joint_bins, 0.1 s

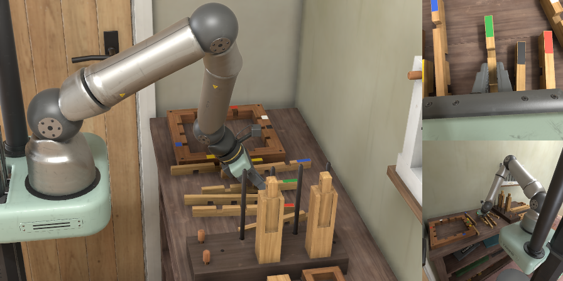R joints 10 55 32 128 37 -48 144, 525 129 27, 62 0 -79, 0 -100 0, 13. Torso joints 584. Base. Camera 157 -1336 1041, 14 85 -51, 99 -15 1

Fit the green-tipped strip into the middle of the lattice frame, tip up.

129 120 130 130 133 132 126 1 128 128 128 128
